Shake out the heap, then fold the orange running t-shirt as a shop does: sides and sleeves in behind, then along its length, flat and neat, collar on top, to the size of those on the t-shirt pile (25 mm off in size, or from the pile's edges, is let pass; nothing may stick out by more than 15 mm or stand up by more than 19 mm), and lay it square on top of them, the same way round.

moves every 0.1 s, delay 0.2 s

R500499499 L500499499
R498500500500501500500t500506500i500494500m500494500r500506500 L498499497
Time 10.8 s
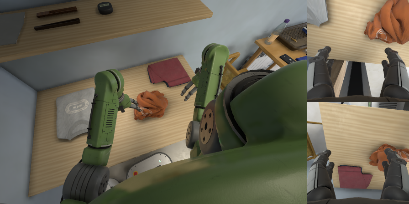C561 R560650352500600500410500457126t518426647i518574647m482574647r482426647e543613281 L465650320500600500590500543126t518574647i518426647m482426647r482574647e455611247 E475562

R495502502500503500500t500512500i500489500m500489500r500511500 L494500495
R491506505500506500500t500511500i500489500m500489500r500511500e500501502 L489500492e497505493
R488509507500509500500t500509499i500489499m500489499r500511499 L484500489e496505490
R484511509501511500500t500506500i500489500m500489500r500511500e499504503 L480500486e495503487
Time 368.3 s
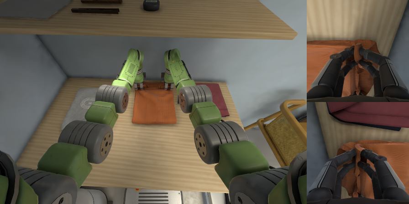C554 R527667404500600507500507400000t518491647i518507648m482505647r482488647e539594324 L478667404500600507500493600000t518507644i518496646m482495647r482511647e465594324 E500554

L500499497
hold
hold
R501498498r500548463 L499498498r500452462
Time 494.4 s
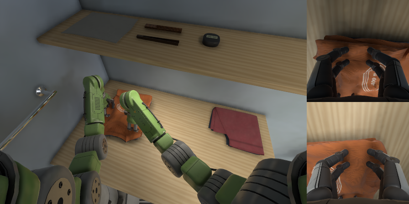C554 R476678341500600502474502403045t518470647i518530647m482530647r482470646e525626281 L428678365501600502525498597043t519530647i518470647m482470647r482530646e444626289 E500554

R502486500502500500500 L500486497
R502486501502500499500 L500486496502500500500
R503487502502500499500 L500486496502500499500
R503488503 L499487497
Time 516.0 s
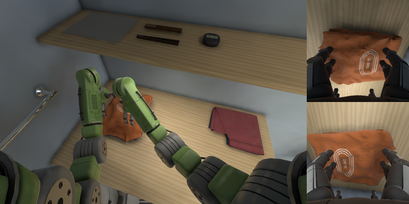C554 R472663349502599510475510404120t518432646i518568646m482568647r482432646e519625287 L432662363503599510525490596121t519568646i518432647m482432646r482568647e445624285 E500554

R498499490 L498500490499500500500
R498499493 L499499493499500500500
R499500496 L500499496
hold
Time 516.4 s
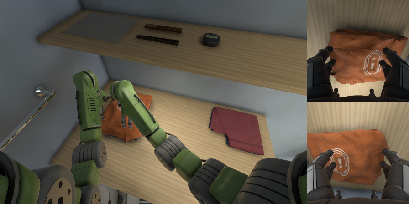C554 R471663345502600509475509404120t518432646i518568646m482568647r482432646e518626285 L430662359503600509525491596121t519568646i518432647m482432646r482568647e445624282 E500554

hold
hold
R500499499t500506500i500494500m500495500r500506500 L499499499t500493500i500506500m500506500r500495500
R498499499t500512500i500488500m500489500r500512500 L497499499t500487500i500511500m500512500r500489500
R496499500500500501500t500512500i500488500m500489500r500512500 L494499500499500501500t500488500i500512500m500512500r500488500
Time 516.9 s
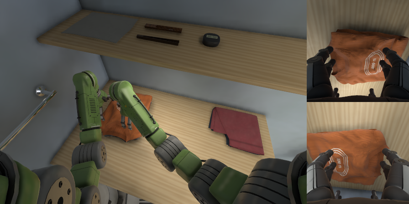C554 R471663345502600509475509404117t518433647i518566647m482567647r482433647e518626285 L430662358502600509525491596118t519567647i518433647m482433647r482567647e445624282 E500554

R495499501t500508500i500488500m500489500r500512500 L492500500t500492500i500512500m500512500r500489500
R494500502499500501500t500505500i500488500m500489500r500512500 L490500501499500501500t500496500i500512500m500512500r500488500
R493501502t500504500i500488500m500489500r500512500 L488500501499500502500t500497500i500512500m500512500r500488500
R493501502500500501500t500505500i500488500m500489500r500512500 L488500501t500495500i500512500m500512500r500488500
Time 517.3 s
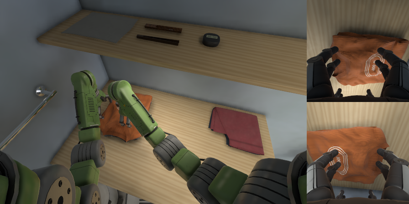C554 R468663346501600508475508404089t518446647i518551647m482553647r482449647e517625286 L427663359502600507525493596090t519554647i518448647m482448647r482552647e444623283 E500554

R493501501t500507500i500488500m500488500r500512500 L489501500499500502500t500493500i500512500m500512500r500488500
R493501501500500501500t500508500i500488500m500488500r500512500 L490501500t500491500i500511500m500510500r500489500
R493501501500500502500t500509500i500488500m500488500r500512500 L490502500499500502500t500491500i500505500m500505500r500495500
R493501502t500509500i500488500m500488500r500512500 L490502500t500491500i500504500m500504500r500496500
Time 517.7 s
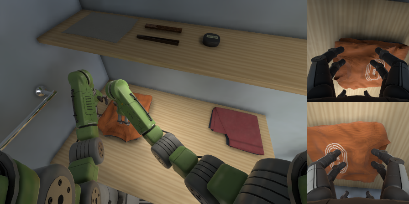C554 R465664347500600508475507404067t518454647i518537647m482539647r482463647e515624288 L421664359499600506525495597068t519547647i518462647m482462647r482538647e443623285 E500554

R494502501500500501500t500510500i500488500m500488500r500512500 L491502500t500490500
R494502501500500501500t500512500i500488500m500487500r500512500 L491503500499500502500t500492499i500514497m500514497r500485497
R494503501t500512500i500495500m500488500r500505500 L492503500t500499500i500501500m500501500r500499500
R494502502500500501500t500512500i500495500m500494500r500505500 L492503500499500502500t500499500
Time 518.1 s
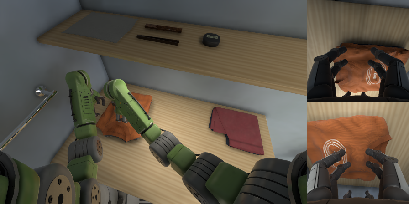C554 R461665348499600507475507404041t518466647i518523647m482525647r482477647e513623289 L417665360497600504525497597051t519535646i518468646m482468646r482532646e441622286 E500554

R495502501500500502500t500512500i500496500m500496500r500504500 L493503500
R495503501t500504499i500492498m500493498r500508498 L493503499499500502500
R495503501500500501500t500514494i500476490m500476490r500524490 L493503499
R495503501499500501500t500503500i500500501m500499500r500500501 L494504499
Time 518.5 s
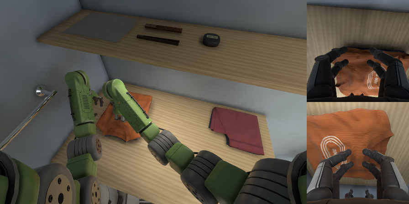C554 R459666349497600507474506404022t518480647i518517646m482517647r482483646e512622290 L413667360495600503525499597052t519534646i518467647m482467647r482534647e440622287 E500554

R495503501t500510498i500491497m500490496r500510497 L494504500500500501500
R496504502500500501500t500497503i500512505m500511504r500490504 L494505499
R495504501 L494506499
R495505501500500501500i500509503 L495508498
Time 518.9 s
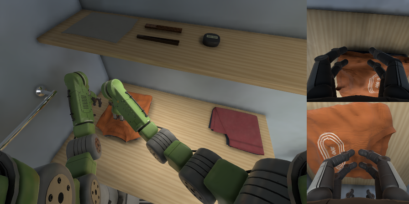C554 R456668350496600506474505403004t518488645i518508644m482508644r482492644e511621291 L410669360494600502526500597052t519534646i518466647m482467647r482534647e439623287 E500554

R495505501m500504501 L495508498
R498503500500500501500 L497504499
hold
hold
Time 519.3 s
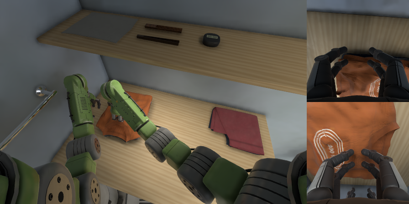C554 R454670350495600506474504403017t518483646i518516647m482517647r482484647e510620292 L408672360494600502526500597052t519534646i518466647m482467647r482534647e439624287 E500554

hold
hold
R499502500 L499504499
R497506501500500501500 L497508498
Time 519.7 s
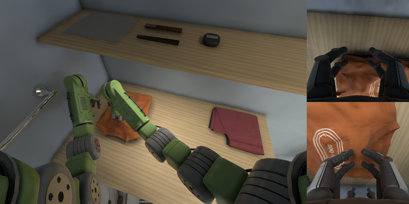C554 R454670350495600506474504403017t518483647i518517647m482517647r482483647e510620292 L408672360494600502526500597052t519534646i518466647m482467647r482534647e438624287 E500554

R497507501 L497510498
R499508500 L498510498
R500508499 L499510498
R500508499 L500509498500500500500
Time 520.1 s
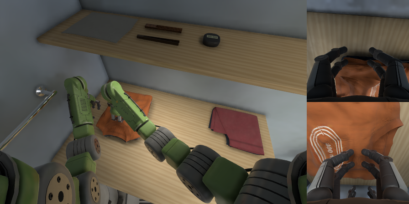C554 R453674351494600505474504403017t518483647i518517647m482517647r482483647e510620292 L407677360494600502526500597052t519534646i518466647m482467647r482534647e438625287 E500554

R501508499 L501509498
R501509499 L501509498
R501510499 L501510498500500500500
R500510499 L500509499500500499500
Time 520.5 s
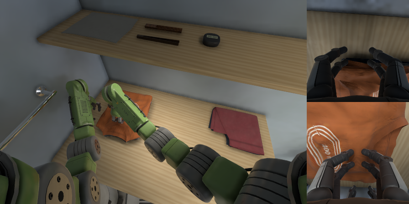C554 R452678351494600505474504403017t518483647i518517647m482517647r482483647e510621292 L406681359494600502526500597052t519534646i518466647m482467647r482534647e438627286 E500554

R501510499 L500508499
R501509499 L501507499
R501506499 L501506499
R501504499 L501504499
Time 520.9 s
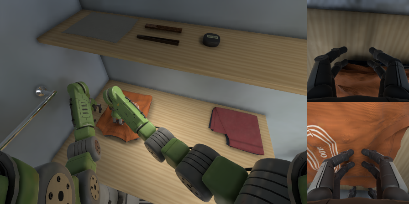C554 R452682351494600506474504403017t518483647i518516647m482517647r482483647e510621292 L406685359495600502526500597052t519534646i518466647m482467647r482534647e438628286 E500554

hold
hold
Ri500501500
hold
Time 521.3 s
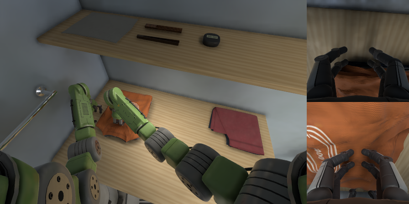C554 R452683351494600506474504403018t518483646i518517647m482517647r482483647e510621292 L406686359495600502526500597052t519534646i518466647m482467647r482534647e438628286 E500554

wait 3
R501496499
R501493499
R501489499500500501500
R501487499
R501485499500500501500
R501486499500500501500
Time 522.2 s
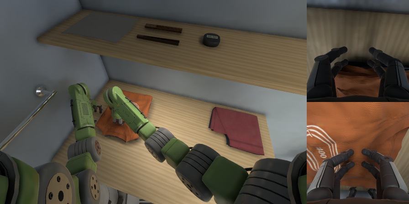C554 R452680351493600506474504403018t518483646i518517647m482517647r482483647e510621292 L406686359495600502526500597052t519534646i518466647m482467647r482534647e438628286 E500554

R501490499
hold
hold
hold
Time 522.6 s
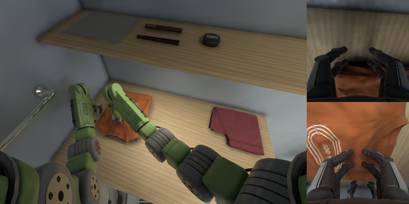C554 R452676351493600506474503403018t518483646i518517647m482517647r482483647e510621292 L406686359495600502526500597052t519534646i518466647m482467647r482534647e438628286 E500554

R498496500500500501500t500494500i500505500m500506500r500494500
R495492502t500489500i500511500m500511500r500489500
R491491506501500502500t500484500i500516500m500516500r500484500
R487493508501500502500t500483500i500518500m500518500r500482500
R486496508501500502500t500487500i500514500m500515500r500485500
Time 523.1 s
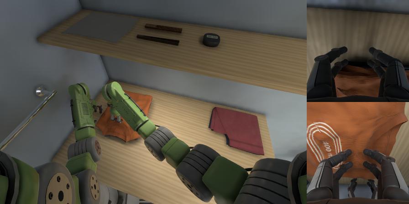C554 R449674353491599506474503403037t518473647i518526647m482526647r482474647e509619293 L406686359495600502526500597052t519534646i518466647m482467647r482534647e438628286 E500554

R486497509501500502500t500492500m500509500
R487501509501500503500
R487503509501500503500
R491505506
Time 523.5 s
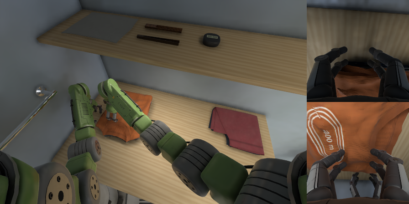C554 R443673357488599507474504403064t518460647i518539647m482540647r482460647e505613297 L406686359495600502526500597052t519534646i518466647m482467647r482534647e438628286 E500554

R494506504501500502500
R498509502
R500512500
R501512499
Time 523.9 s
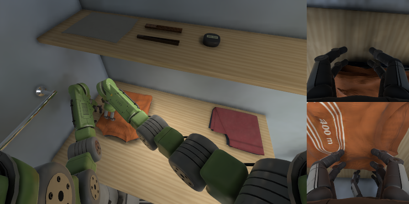C554 R440677359486599507474504403064t518460647i518540647m482540647r482460647e502609299 L406686359495600502526500597052t519534646i518466647m482467647r482534647e438628286 E500554

R502513499
R501510500
R501507499
R501503498
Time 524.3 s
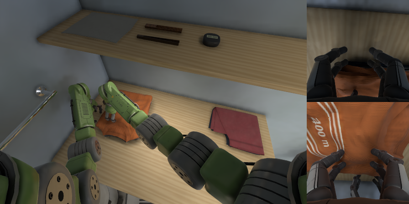C554 R440682360486599507474504403064t518460647i518540647m482540647r482460647e502608300 L406686359495600502526500597052t519534646i518466647m482467647r482534647e438628286 E500554

Ri500501500
hold
R502499499
hold
hold
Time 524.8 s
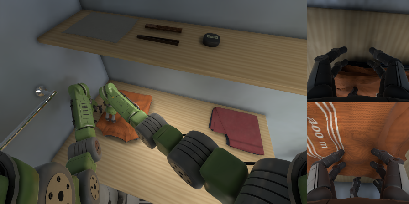C554 R440683360486599508474504403065t518460647i518540647m482540647r482460647e502607300 L406686359495600502526500597052t519534646i518466647m482467647r482534647e438628286 E500554

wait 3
R502498498i500501500
R502496498
R501494499 L502500498500500499500
R501493499500500501500
R501492498 L502500499499500499500
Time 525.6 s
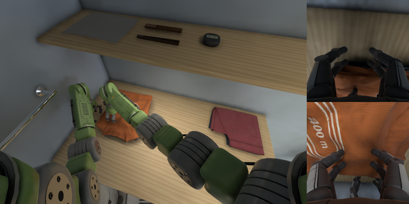C554 R440682360486599508474504403065t518460647i518541647m482540647r482460647e502608300 L406687359495600502526499597052t519534646i518466647m482467647r482534647e438628286 E500554

R502491498 L502500499
R501490499 L502500499500500499500
R502492499
R502492498500500501500 L502499499500500499500
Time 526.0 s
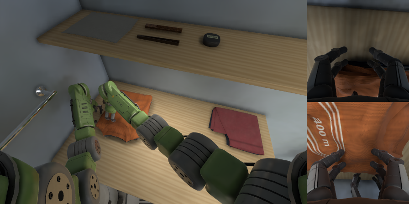C554 R440679359485599508474503403065t518460647i518541647m482540647r482460647e503609299 L407687359497600501526500597052t519534646i518466647m482467647r482534647e438628286 E500554

R502492498
R501492498501500501500 L502499498500500499500
R500493498 L502499498500500499500
R499493497500500501500 L502500499500500499500
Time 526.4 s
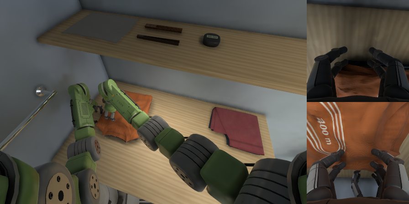C554 R440676359484598508474504404065t518460647i518541647m482540647r482460647e503611298 L407687359498600501526500597052t519534646i518466647m482467647r482534647e438628287 E500554

R497492496 L502499499499500499500
R496493495500500501500 L502499499499500499500
R496494495501500502500 L502499499500500499500
R495495495 L502499499500500499500
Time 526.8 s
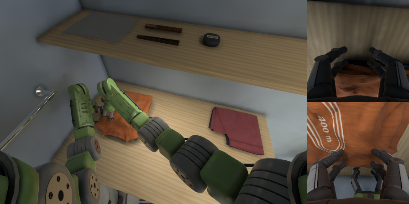C554 R438673358483598508474503404065t518460647i518541647m482540647r482460647e503611298 L408687359500600500526500597052t519534646i518466647m482467647r482534647e437628287 E500554

R495496494500500501500 L502499498500500498500
R495497495500500501500 L502499498500500498500
R496499495499500501500 L503499498499500497500
R496499495 L504498499499500497500
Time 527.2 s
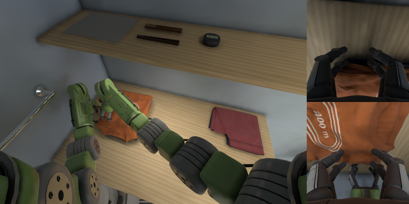C554 R435672357481598509474504404065t518460647i518541647m482540647r482460647e503611297 L408688359502600500526500597052t519534646i518466647m482467647r482534647e437627287 E500554

R496499496499500501500 L504498498499500496500
R497500496 L505499498499500496500
R496499495500499501500 L506498498499500496500
R496498495500499501500 L506498497499500497500
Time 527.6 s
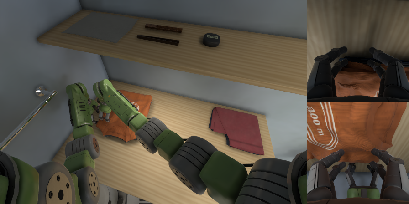C554 R433672355480598507474502404065t518460647i518541647m482540647r482460647e502610296 L410687358508600498526500597052t519534646i518466647m482467647r482534647e436627288 E500554

R496498495 L506497497499500497500
R496499496499500501500 L506498497499500497500
R497500496 L506498498500500497500
R498500497 L505499498500500498500
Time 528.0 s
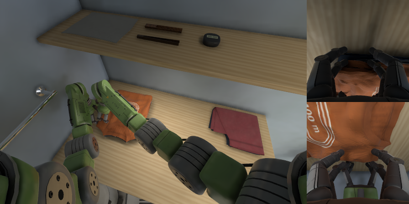C554 R431672354479598506475501403065t518460647i518541647m482540647r482460647e501610296 L412687357513599496526500597052t519534646i518466647m482467647r482534647e436626289 E500554

R499500497 L504498498500500498500
R500498498500500501500
hold
R502499499
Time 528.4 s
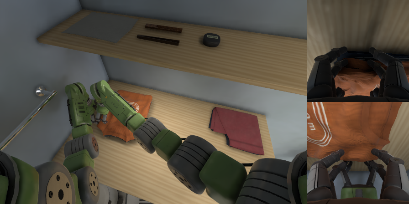C554 R430672353478597506475500403065t518460647i518541647m482540647r482460647e500609296 L414686357515599496526500597052t519534646i518466647m482467647r482534647e436626288 E500554

hold
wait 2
Rt500505500i500495500m500495500r500505500
hold
Rt500505500i500495500m500495500r500505500
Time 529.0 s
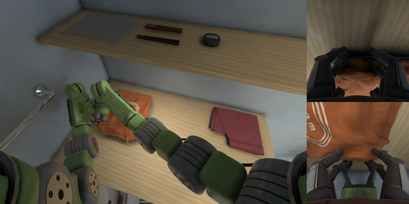C554 R430672353478597506475500403064t518460647i518540647m482540647r482460647e501610296 L414687357516599496526500597052t519534646i518466647m482467647r482534647e435626288 E500554

Rt500504500i500495500m500496500r500505500
Rt500508499i500488498m500488498r500512498
Rt500502500i500498500m500498500r500502500
hold
